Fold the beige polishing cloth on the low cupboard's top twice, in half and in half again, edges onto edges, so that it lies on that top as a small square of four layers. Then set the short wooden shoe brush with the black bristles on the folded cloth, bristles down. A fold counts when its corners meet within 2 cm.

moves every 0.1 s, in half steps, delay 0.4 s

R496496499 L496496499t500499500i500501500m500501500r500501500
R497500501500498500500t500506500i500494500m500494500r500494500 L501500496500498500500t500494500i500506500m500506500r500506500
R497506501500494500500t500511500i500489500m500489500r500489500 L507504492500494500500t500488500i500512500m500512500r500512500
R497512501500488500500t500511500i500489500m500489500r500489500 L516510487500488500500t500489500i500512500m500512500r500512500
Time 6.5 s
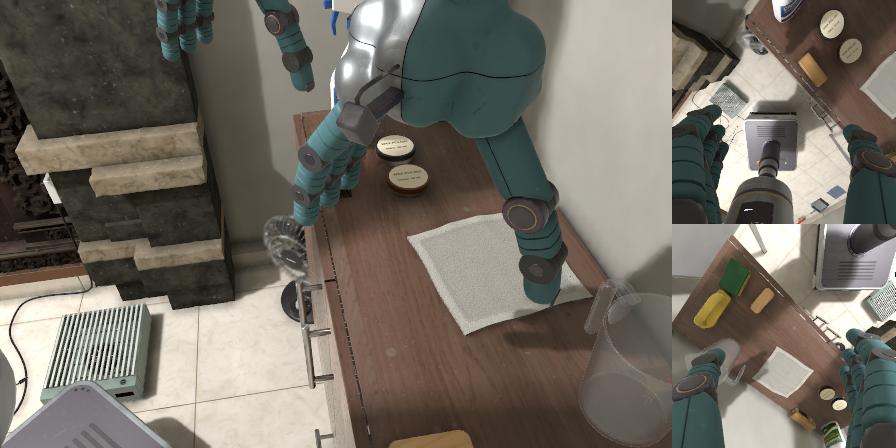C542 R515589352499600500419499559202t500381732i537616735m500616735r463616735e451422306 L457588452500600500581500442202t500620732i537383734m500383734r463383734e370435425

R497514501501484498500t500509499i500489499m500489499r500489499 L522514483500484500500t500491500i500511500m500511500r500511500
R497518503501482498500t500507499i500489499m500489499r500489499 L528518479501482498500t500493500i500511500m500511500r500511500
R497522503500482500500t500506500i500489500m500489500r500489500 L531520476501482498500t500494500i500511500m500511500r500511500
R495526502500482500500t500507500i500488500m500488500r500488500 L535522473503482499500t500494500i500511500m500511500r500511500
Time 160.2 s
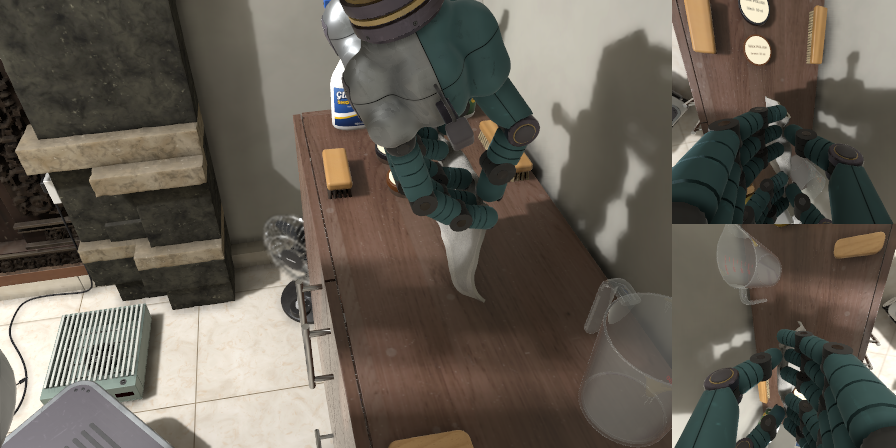C542 R533599377540591507410541486002t500482732i537501733m500512736r463505733e463431311 L527598414540591507590459514002t500515730i537492733m500485734r463488733e408466354

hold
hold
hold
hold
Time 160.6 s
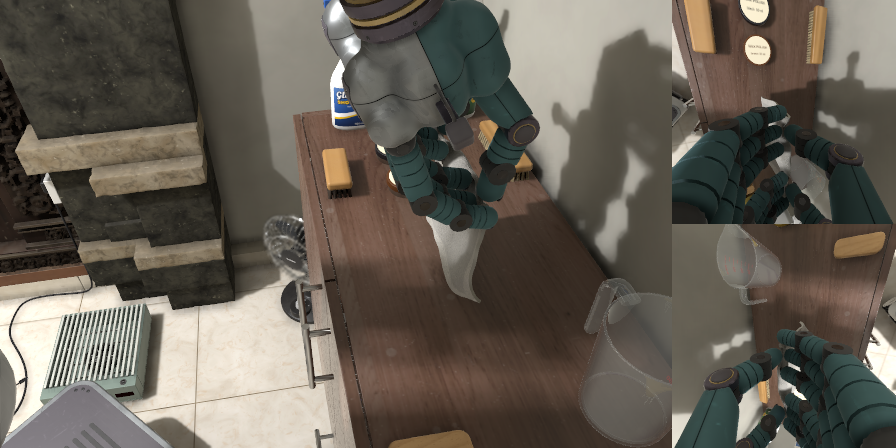C542 R533599377540591507410541486002t500482732i537501733m500512736r463505733e463431311 L527598414540591507590459514002t500515730i537492733m500485734r463488733e408466354

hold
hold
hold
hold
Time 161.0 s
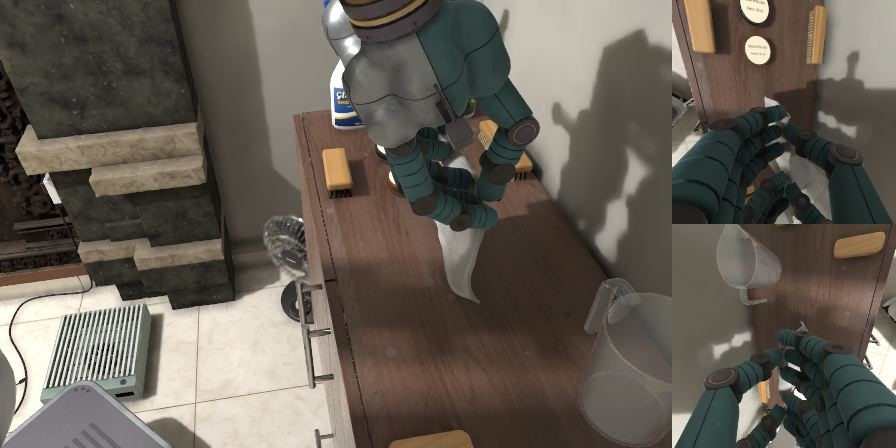C542 R533599377540591507410541486002t500482732i537501733m500512736r463505733e463431311 L527598414540591507590459514002t500515730i537492733m500485734r463488733e408466354

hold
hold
R494516500499500504500 L494514500499500504500
R490536498497500507500 L490534498497500507500
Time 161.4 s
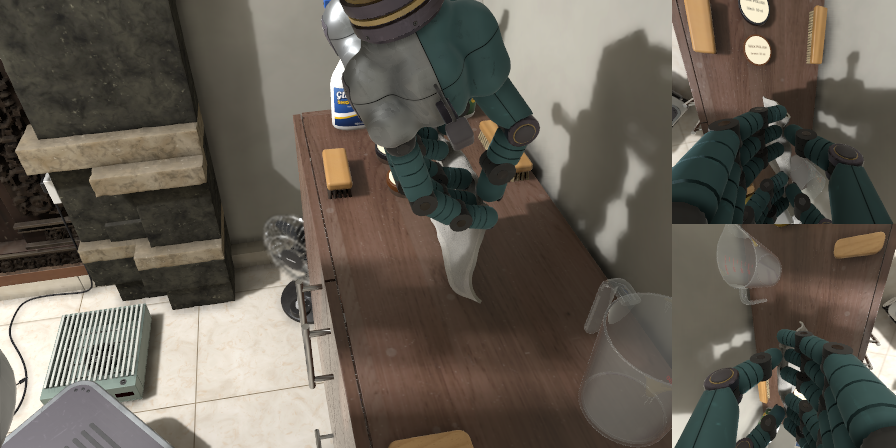C542 R533599377540591507410541486002t500482732i537501733m500512736r463505733e463431311 L527598414540591507590459514002t500515730i537492733m500485734r463488733e408466354

R488546497499500508500 L486548498498500510500
R484544498499498508500 L484546498499500508500
R474540496498498510500 L472540495498498510500
R467538495497500512500 L467536495497500512500
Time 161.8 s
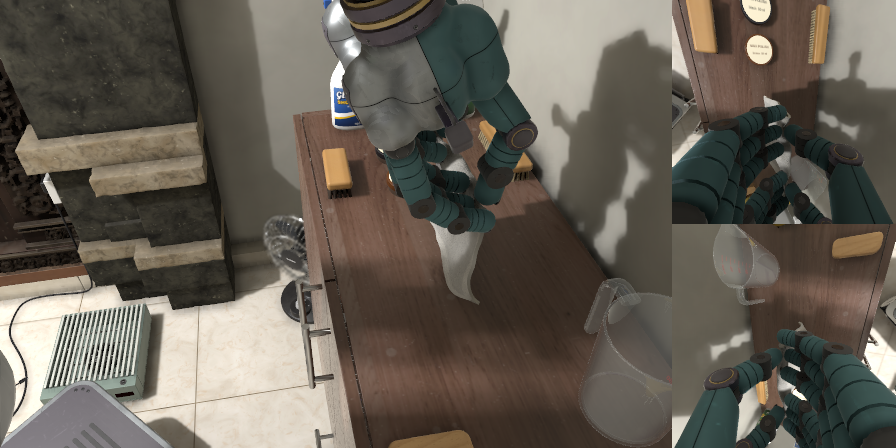C542 R532601377538592506409539486002t500482732i537501733m500512736r463505733e464432311 L526600414538592506591461514002t500515730i537492733m500485734r463488733e409467355

R464536494499500513500 L464534494497500512500
R464534494499500513500 L462536493497500512500
R462534493499500513500 L462532493497500512500
R459534494497500512500 L462532493498500514500
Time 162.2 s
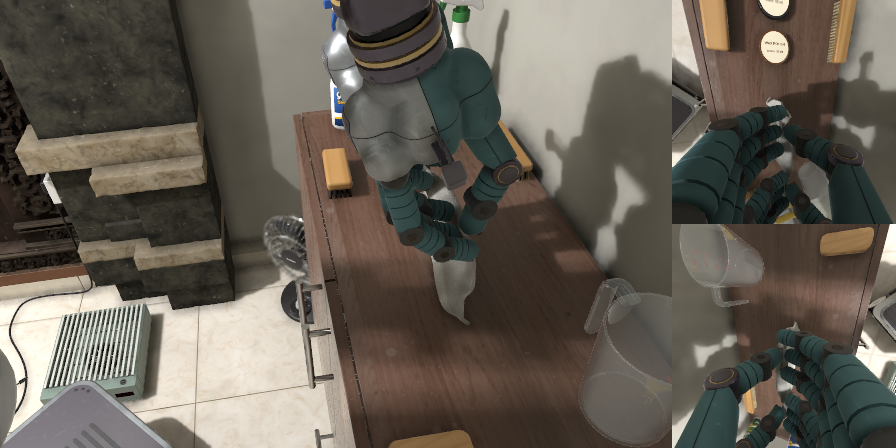C542 R528612376531595505406532485002t500482732i537501733m500512736r463505733e470438313 L522611413531595505594469515002t500515730i537492733m500485734r463488733e412474355

R459534494497500512500 L461534495498500514500e513540494
R459534494497500512500t500508497 L460534492497500512500
R460532492499500513500m500491497e526536493 L459532494497500512500
R458530492499500513500 L459530494497500512500
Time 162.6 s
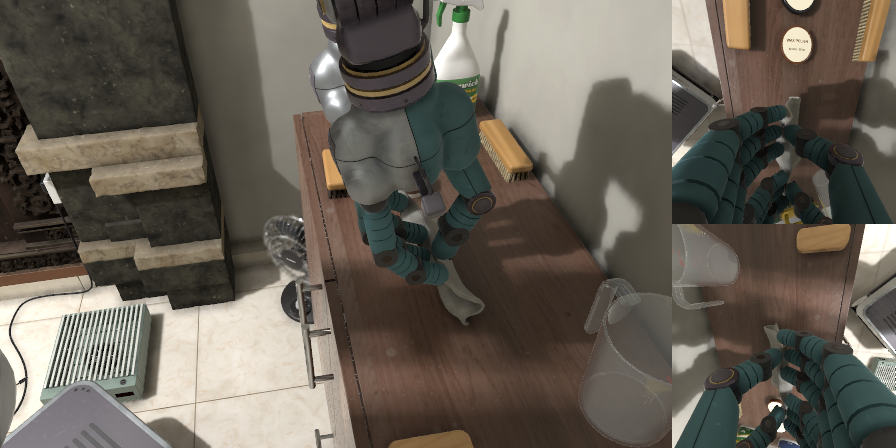C542 R521621375522597504404522485002t500483732i537501733m500513736r463505733e474442314 L515619412522597503596477516002t500515730i537492733m500484734r463488733e414478355

R461530491497500512500r500499500 L459530494497500512500
R457530494497500512500 L455530493500500511500
R455528493498500510500 L455528495500500511500
R454526492498500510500 L454524492498500510500
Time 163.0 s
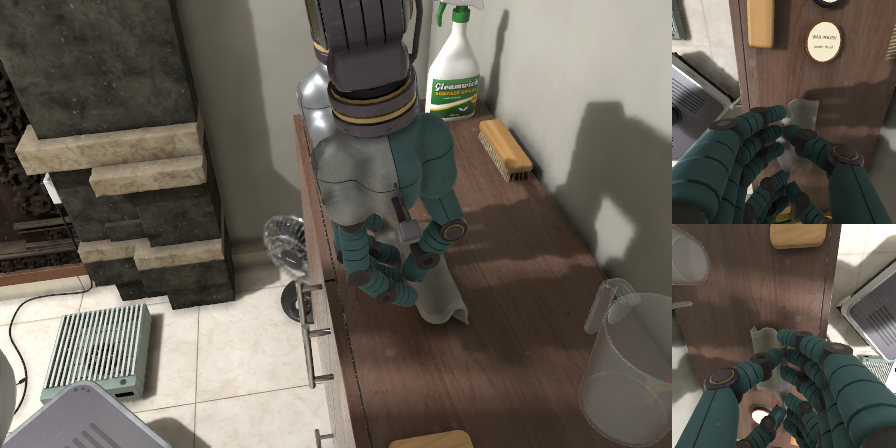C542 R512629374513599502402514484002t500483732i537501733m500513736r463505733e478448314 L506628410513599502598487516002t500515730i537492733m500484734r463488733e415483354

R452522491499500508500 L452520491499500508500
R449516492500500506500 L450516491500500506500
R452510491500500504500 L454510492498500506500
R458508492500500504500 L459506494498500506500m500506498
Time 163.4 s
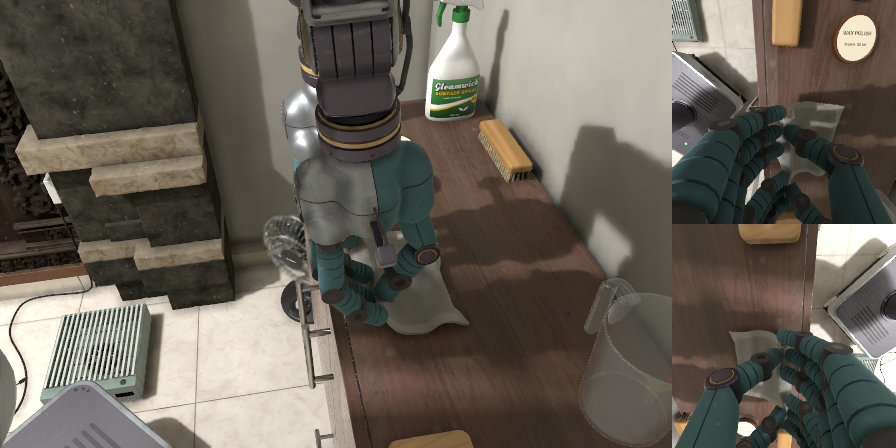C542 R503636372505600501401505484002t500483732i537501733m500513736r463504733e482453315 L497635409505600501599495516002t500515730i537492733m500484735r463488733e416486353

R476504497 L474504496
R489500500
Rt500508497 L498496499
hold
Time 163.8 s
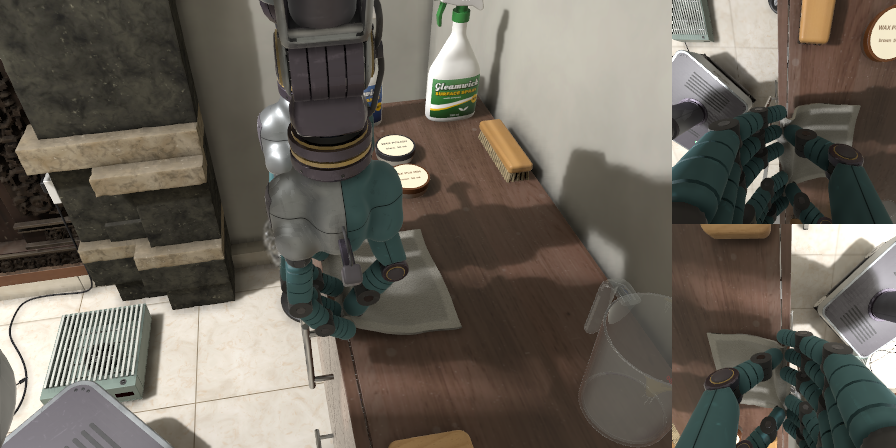C542 R493640370501600500401501484002t500483732i537501733m500513736r463504733e483455316 L487639407501600500599499516002t500515730i537492733m500484735r463488733e415484352

R496496499
hold
R504492501 L502492501
R518484503 L514482503501500498500
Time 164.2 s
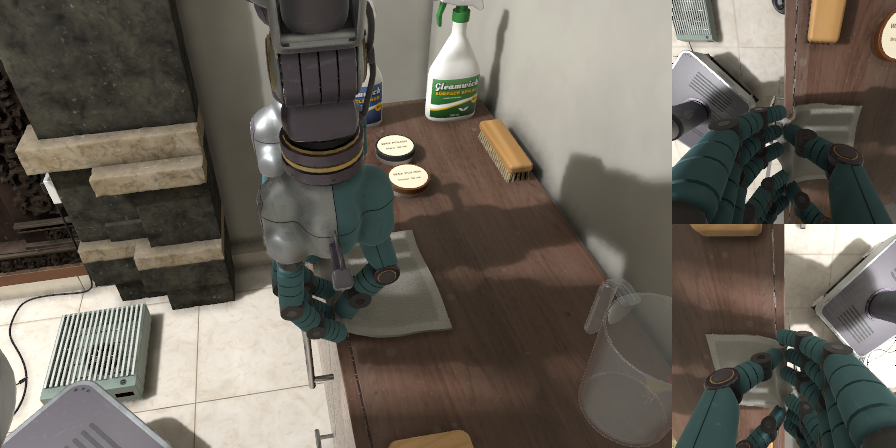C542 R491640370500600500401500484002t500483732i537501733m500513736r463504733e484455316 L485639407500600500599500516002t500514730i537492733m500484735r463488733e415484351

R532478506499500497500 L526474506
R540476508 L534474507
R544478509498498499500 L539480509502498501500
R548484509499498502500 L544488509e516544513
R548492509 L545498507499498502500
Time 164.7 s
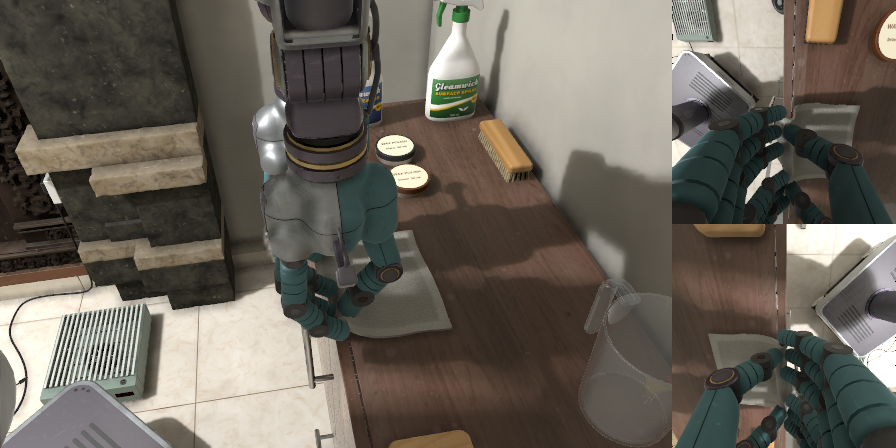C542 R493639370500600500401500484002t500483732i537501733m500513736r463504733e483455316 L487638407500600500599500516002t500514730i537492733m500484735r463488733e415484352

R546504508501498503500 L542508508
R544514509499498502500 L539518509500498500500
R540522508499498502500 L536524508500498500500
R534528507 L528528505498500499500
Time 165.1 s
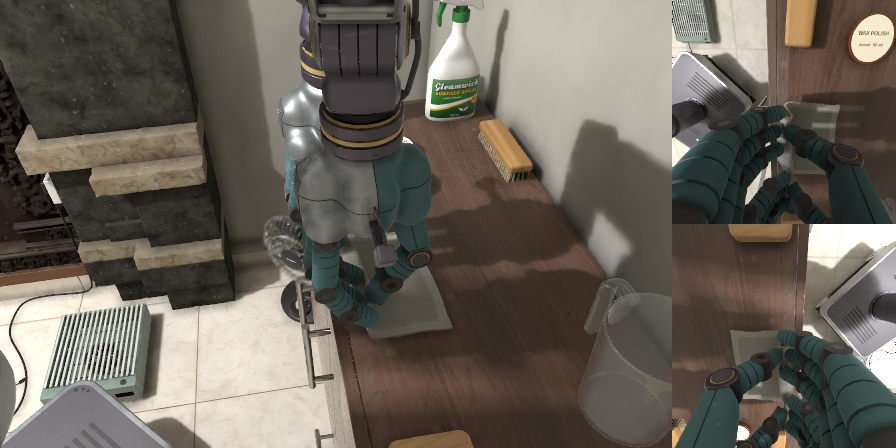C542 R503635372500600499401500483002t500483732i537501733m500513736r463504733e484455313 L495634409499600501599501517002t500514730i537492733m500484735r463488733e417489354

R526528504e524548499 L522526505498500499500
R516520504501500498500e518536499 L512518503
Re508518501 L503506499
R498498499
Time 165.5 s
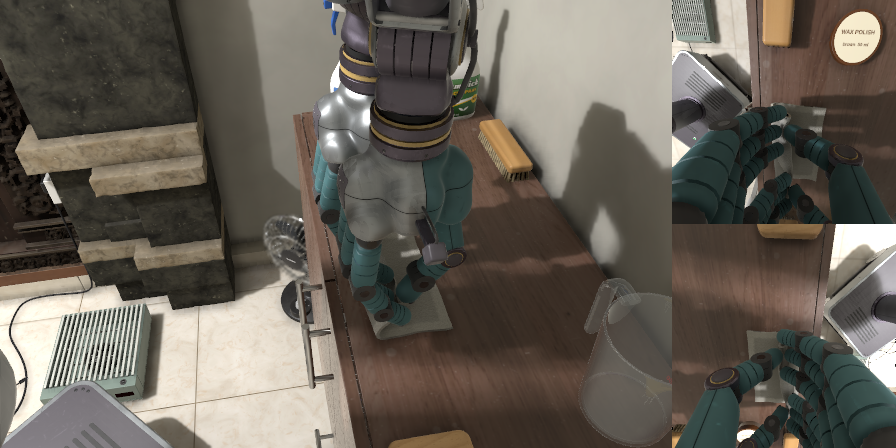C542 R511638374497600499402497482002t500483732i537501733m500513736r463504733e488463312 L503637410496600500598504518002t500514730i537492733m500484735r463488733e421500360

L496494499
hold
hold
hold
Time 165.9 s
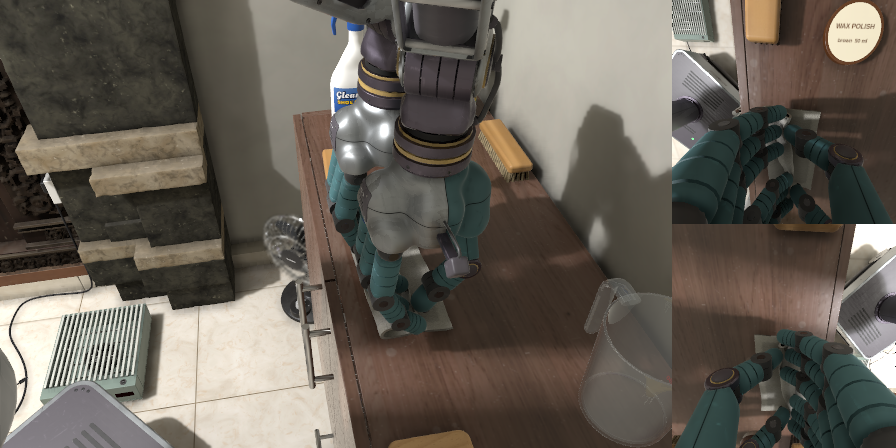C542 R517644375495600499402495482002t500483732i537501733m500513736r463504733e491469312 L508643411495600500598505519002t500514730i537492733m500484735r463488733e422507365

R497496501 L497496501
hold
L497496501
R498496499
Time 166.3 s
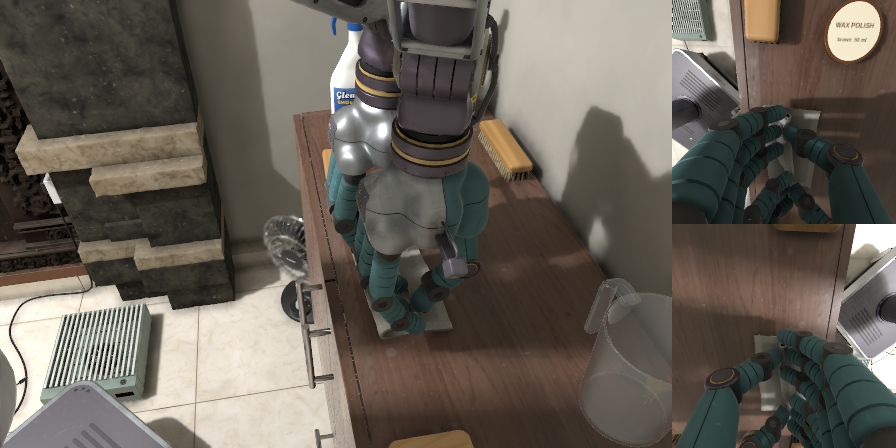C542 R517644375496600499402496482002t500483732i537501733m500513736r463504733e491469312 L508643411496600500598504518002t500514730i537492733m500484735r463488733e422507364

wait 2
R500496500 L502494501500502500500
R500496500500502500500 L508494501501504498500
R500496500 L513496501501504498500
R500496500501504498500 L513496501498504499500
R502494501 L510496502498504499500
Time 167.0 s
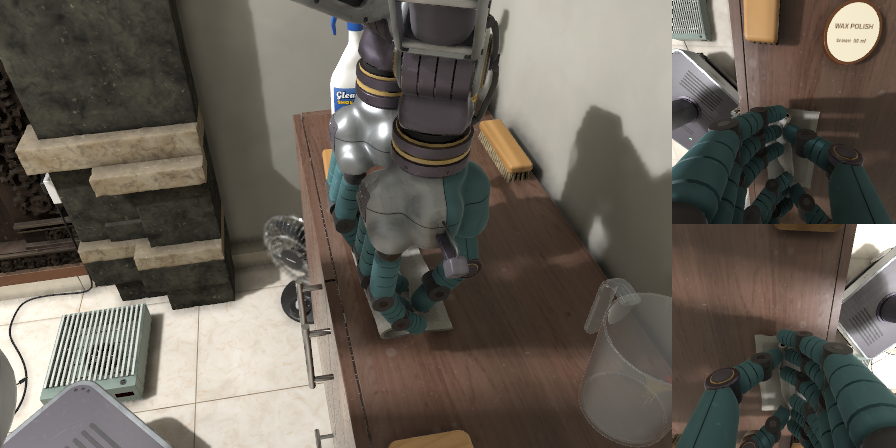C542 R517644375496600499402496482002t500483732i537501733m500513736r463504733e491469312 L508643412496600500598504518002t500514730i537492733m500484735r463488733e422507365

R500494500502502501500 L509496504
L506496500501502498500
L501496498
hold
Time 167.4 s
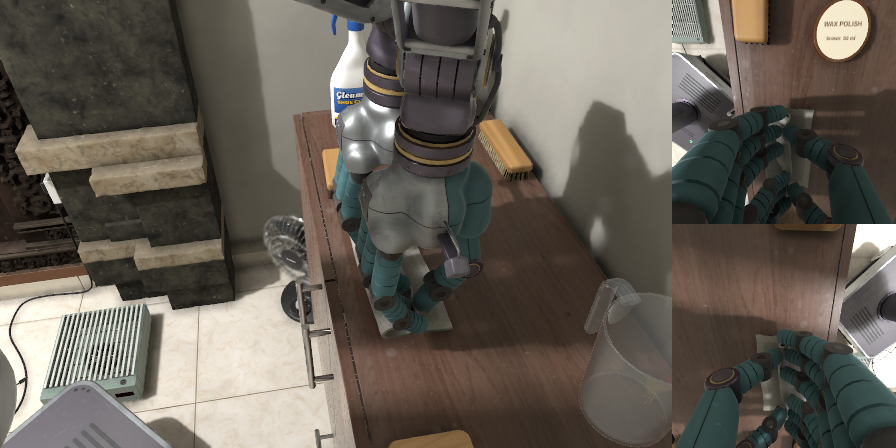C542 R518644375497600499401496483002t500483732i537501733m500513736r463504733e491469312 L511643412496600500599504515002t500514730i537492733m500484735r463488733e422509367

hold
hold
hold
R498496499
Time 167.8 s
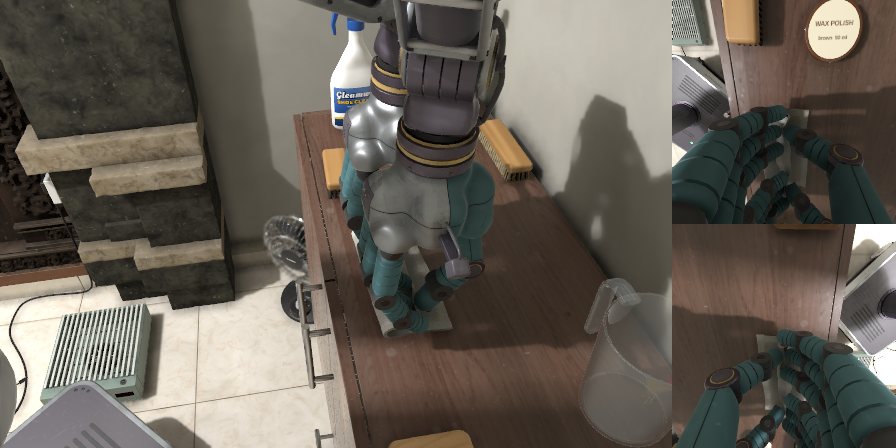C542 R518644375496600500401496484002t500483732i537501733m500513736r463504733e491469311 L513643412496600500599504514002t500514730i537492733m500484735r463488733e423511369

L496494499
hold
hold
hold
L500496500
